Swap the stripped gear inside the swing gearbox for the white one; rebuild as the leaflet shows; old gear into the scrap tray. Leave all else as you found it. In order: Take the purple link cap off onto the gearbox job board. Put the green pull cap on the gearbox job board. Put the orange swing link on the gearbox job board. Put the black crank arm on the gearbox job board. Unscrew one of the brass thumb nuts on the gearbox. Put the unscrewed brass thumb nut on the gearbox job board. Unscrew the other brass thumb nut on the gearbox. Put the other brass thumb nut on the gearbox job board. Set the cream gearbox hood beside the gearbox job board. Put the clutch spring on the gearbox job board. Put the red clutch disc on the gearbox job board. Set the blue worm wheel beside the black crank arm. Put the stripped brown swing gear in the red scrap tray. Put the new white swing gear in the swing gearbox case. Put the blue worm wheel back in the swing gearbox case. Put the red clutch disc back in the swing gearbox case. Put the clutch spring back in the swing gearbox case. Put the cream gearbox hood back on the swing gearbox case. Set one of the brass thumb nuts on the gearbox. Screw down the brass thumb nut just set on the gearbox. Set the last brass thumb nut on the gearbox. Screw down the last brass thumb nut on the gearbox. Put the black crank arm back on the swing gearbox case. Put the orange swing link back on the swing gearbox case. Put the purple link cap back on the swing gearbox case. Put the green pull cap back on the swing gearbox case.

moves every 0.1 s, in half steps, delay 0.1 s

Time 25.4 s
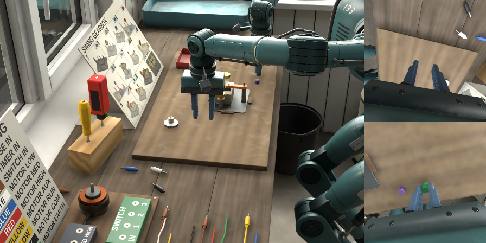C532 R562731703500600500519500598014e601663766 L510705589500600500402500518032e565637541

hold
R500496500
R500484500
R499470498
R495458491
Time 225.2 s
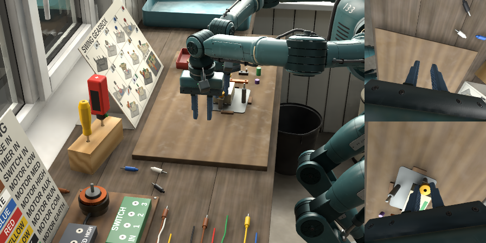C532 R525723646500600500405500470022e566663709 L509705589500600500402500519027e565637541

R500500500500616500500
R500500500499616498500e499500498
R500500500499616498500
R500500500499616498500
R500500500499616498500e499502498
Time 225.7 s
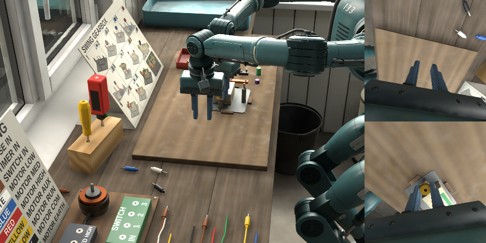C532 R525723646500600500427500568022e566663709 L509705589500600500402500519027e565637541

R500500500499618498500
R500500500499618498500
R498500501499616498500e501498504
R498500501500616500500
R498500501500616500500
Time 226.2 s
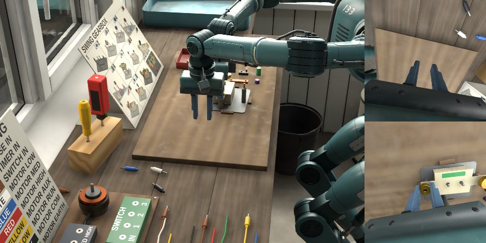C532 R525723646500600500523500597022e566663709 L509706589500600500402500519027e565638541

R498500501500616500500
R498500501500616500500e500496500
R498500501500618500500
R498500501500618500500
R498500501500592500500
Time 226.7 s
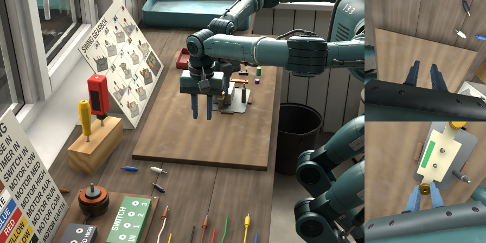C532 R525723646500600500596500527022e566663709 L509705589500600500402500519027e565637541

R498500501500546500500
hold
hold
R498500501500500500510
R498500501500500500509
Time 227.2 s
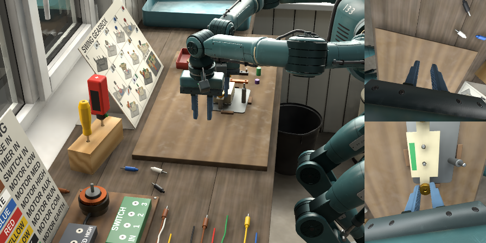C532 R525723646500600500600500496022e566664709 L509705589500600500402500519027e565638541

hold
R502500499
R502500499500490500500
R502500499500452500500
R500500500500410500500e500494500
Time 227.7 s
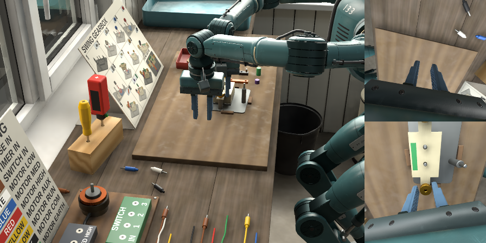C532 R525723647500600500600500502031e566664709 L509705589500600500402500519027e565638541

R500500500500388500500
R500500500500384500500
R500502500500384500500e500498500
R500500500500384500500
R500498500500384500500
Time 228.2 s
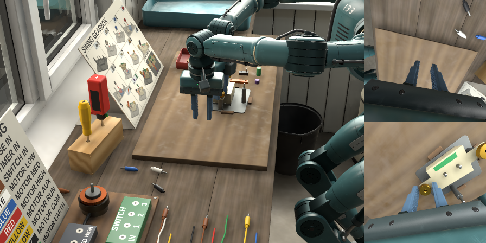C532 R525723647500600500551500586031e566663709 L509705589500600500402500519027e565637541

R500500500500384500500e500498500
R500500500500384500500
R500500500500384500500
R500500500500384500500e500498500
R500500500500384500500
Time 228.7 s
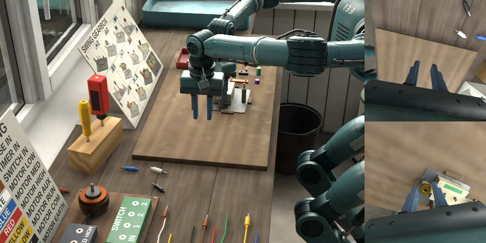C532 R525723646500600500451500587031e566663709 L509705589500600500402500519027e565637541

R500500500500384500500
R500500500500384500500e500494500
R500500500500384500500
R500500500498384501500
R500500500498384501500
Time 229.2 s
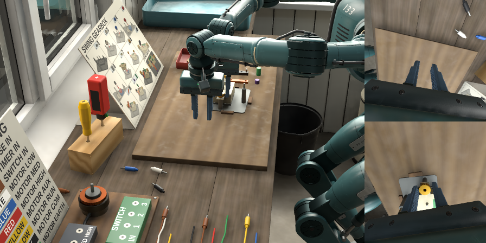C532 R525723647500600500401500511031e566662709 L509706589500600500402500519027e565638541

R500500500500384500500e501494502
R500500500501384502500
R500500500501384502500
R500500500500384500500
R500500500500384500500e500500500
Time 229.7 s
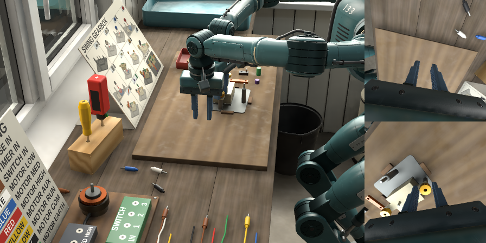C532 R525723647500600500451500413031e566663709 L509705589500600500402500519027e565638541

R500500500500384500500
R500500500500384500500e500492500
R500500500500384500500
R500500500498392501469
R500500500500430500500
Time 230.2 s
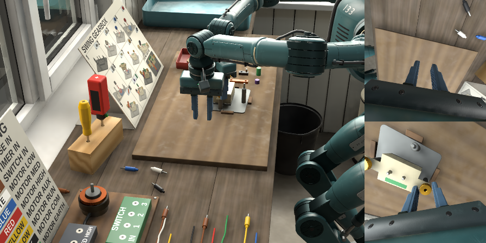C532 R525723646500600500551500414031e566662709 L509706589500600500402500519027e565638541

R500500500500472500500
hold
R498500501500508500500
R498500501500548500500
R498500501500590500500e500498500
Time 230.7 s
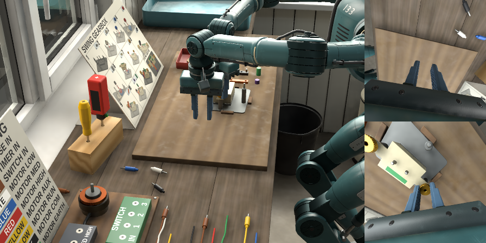C532 R525723646500600500564500424022e566663709 L509705589500600500402500519027e565638541

R498500501500612500500
R498500501500616500500
R498500501500618500500e499500498
R498500501500616500500
R498500501500616500500e499498498
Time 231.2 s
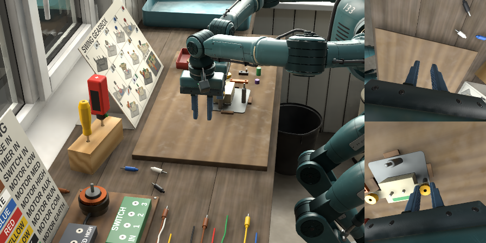C532 R525723646500600500469500405022e566663709 L509706589500600500402500519027e565637541

R498500501500616500500
R498500501500618500500
R498500501500618500500e500500500
R498500501500616500500
R498500501500616500500e500496500
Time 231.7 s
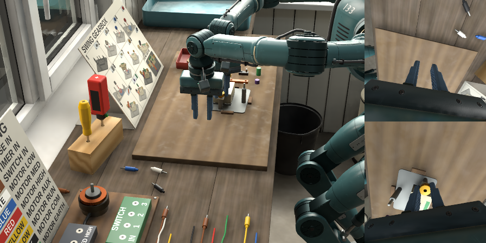C532 R525723646500600500402500480022e566663709 L509705589500600500402500519027e565637541

R498500501499616498500
R498500501499616498500
R498500501500616500500e500498500
R500500500500618500500
R500500500500618500500
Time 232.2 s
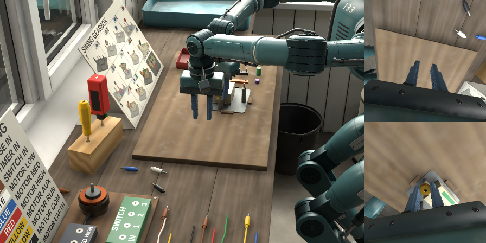C532 R525723646500600500434500575022e566663709 L509705589500600500402500519027e565637541

R500500500500616500500e500500503
R500500500499616498500
R500500500499616498500
R500500500500616500500e501496502
R500500500500616500500
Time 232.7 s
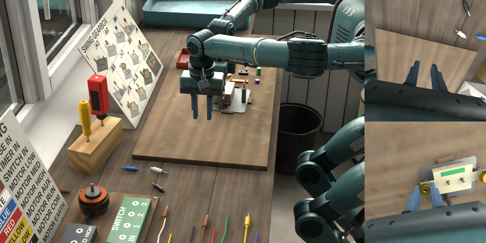C532 R525723646500600500533500594022e566664709 L509705589500600500402500519027e565638541

R500500500500616500500
R500500500500616500500
R500500500500618500500e500500500
R500500500500610500500
R500500500500570500500
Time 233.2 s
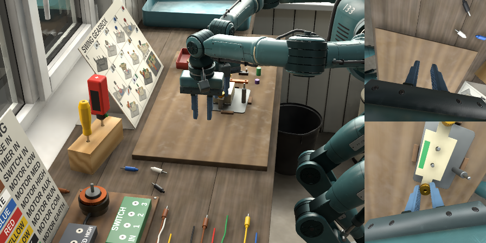C532 R525723647500600500598500517022e566664709 L509705589500600500402500519027e565637541

hold
R500500500500504500500
hold
hold
R500500500500500500510
R500500500500500500509
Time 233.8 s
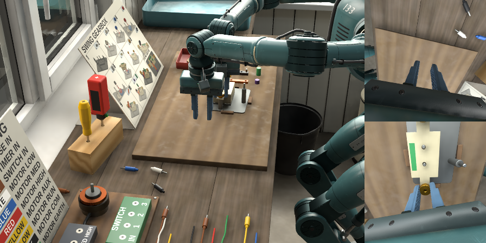C532 R525723647500600500600500496022e566664709 L509705589500600500402500519027e565637541

hold
hold
R500500500500492500500
R500500500500452500500
R500500500500410500500e499492498
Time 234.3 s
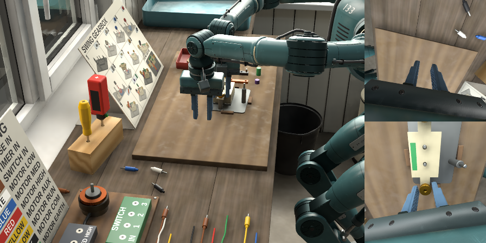C532 R525723647500600500600500502031e566664709 L509705589500600500402500519027e565637541

R500500500500388500500
R500500500500384500500
R500500500500384500500
R500500500500384500500e500496500
R500500500500384500500
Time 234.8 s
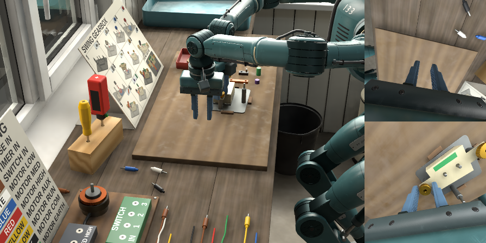C532 R525723647500600500551500586031e566664709 L509705589500600500402500519027e565638541

R500500500500384500500
R500500500500384500500e500500500
R500500500500384500500
R500500500500384500500
R500500500500384500500e500496500
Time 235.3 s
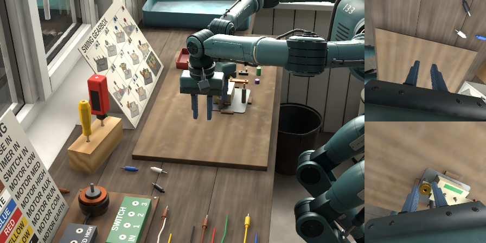C532 R525723646500600500450500587031e566663709 L509705589500600500402500519027e565637541

R500500500500384500500
R500500500500384500500
R500500500500384500500e500494500
R500500500500384500500
R499498498498384501500
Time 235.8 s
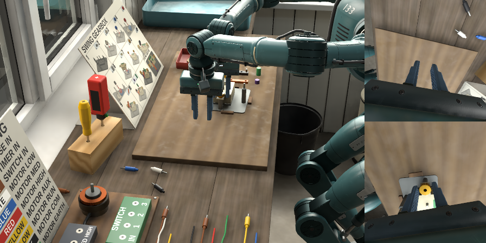C532 R525723647500600500400500499031e566663709 L509706589500600500402500519027e565638541

R500500500500384500500
R500500500500384500500e501494502
R500500500500384500500
R500500500498384501500
R500502500498384501500
